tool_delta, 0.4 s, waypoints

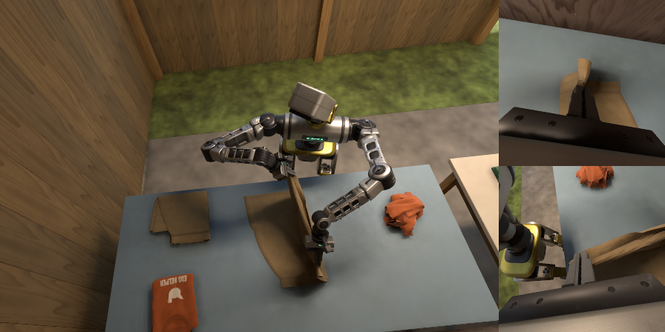R 119 1159 654, 64 77 4, 8 -1 -100, 2. L 204 1278 289, -3 80 -60, -100 0 4, 3. Base. Camera 1426, -6 85 52, 100 6 0

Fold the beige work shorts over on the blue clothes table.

R454501485501506500498 L497522510498504503497 B500500500
